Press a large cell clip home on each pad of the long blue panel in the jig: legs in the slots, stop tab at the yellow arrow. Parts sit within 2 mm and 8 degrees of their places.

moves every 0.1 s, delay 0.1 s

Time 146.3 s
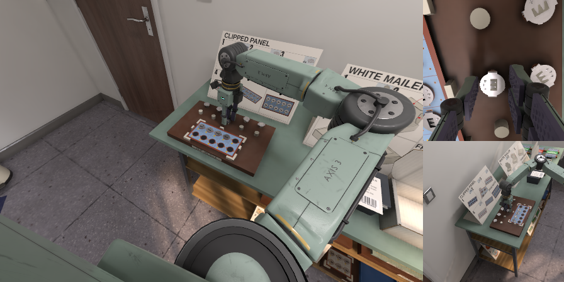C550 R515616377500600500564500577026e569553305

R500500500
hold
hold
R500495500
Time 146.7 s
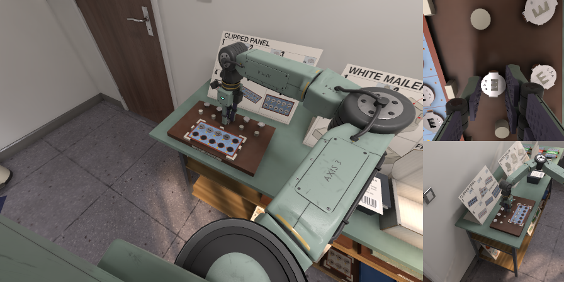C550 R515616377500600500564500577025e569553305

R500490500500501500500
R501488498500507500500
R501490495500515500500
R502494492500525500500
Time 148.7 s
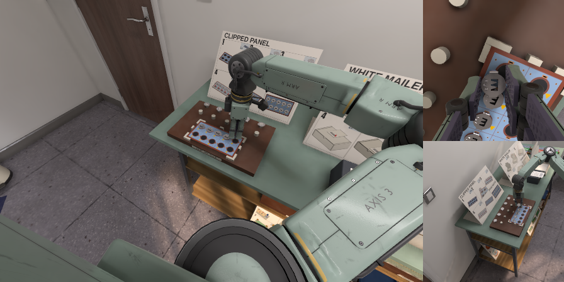C550 R521611353500600500474500404025e580544284

R502506494500520500500
R501507497499511500500
R500506499
R500504500
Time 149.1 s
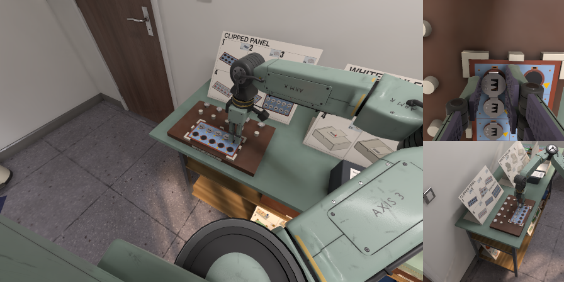C550 R521614351500600500450500413025e580543283

hold
R500500500501500500500
hold
hold
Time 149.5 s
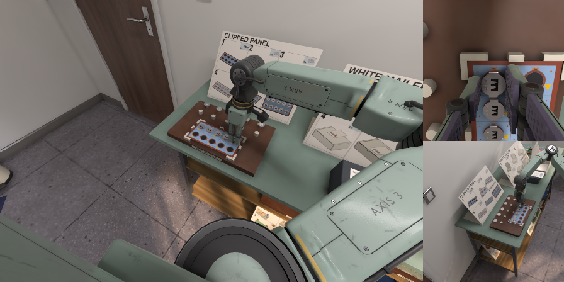C550 R521614351500600500450500413025e580543283

R500503500
R499506499500499500500
R499506499
R500505500500500500510
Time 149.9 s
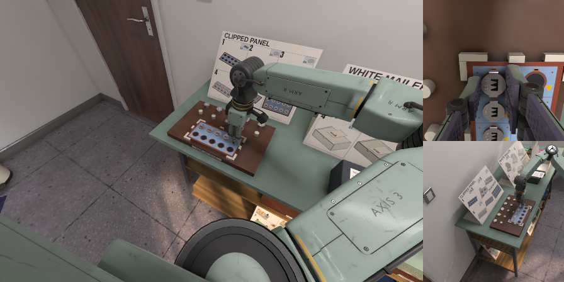C550 R521616350500600500451500413025e581543283

R500503500500500500506
hold
hold
R500500500
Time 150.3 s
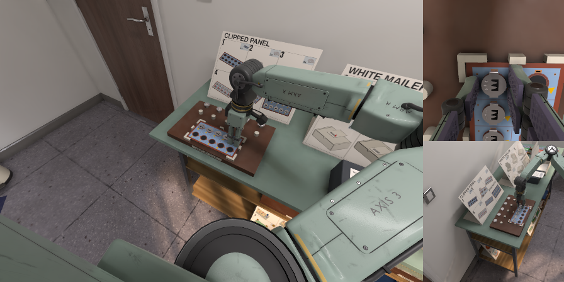C550 R521617350500600500451500413031e581544283

R500496500
R500492499
R500493499
hold
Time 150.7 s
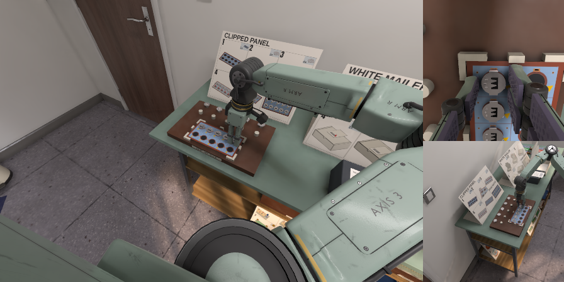C550 R521615350500600500451500413031e580542283

R500500501
R500500501500500500477
hold
hold
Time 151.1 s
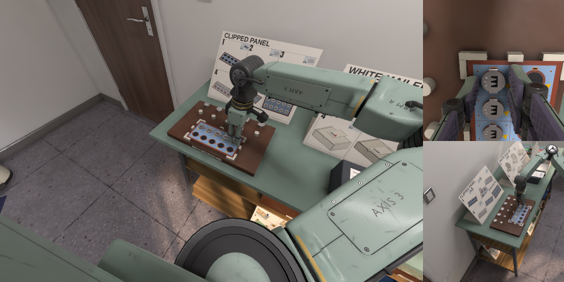C550 R521614350500600500451500413027e580542283

hold
hold
hold
R500501500
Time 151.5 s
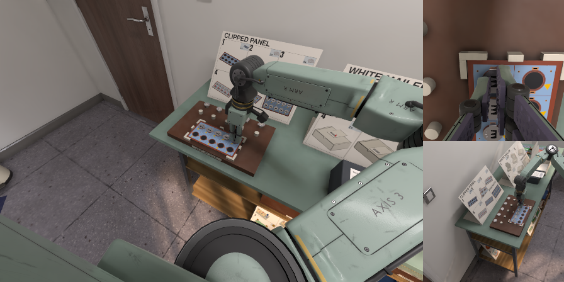C550 R521614350500600500451500413006e580542283

R500504500
R500508499
R500510499
R500510500
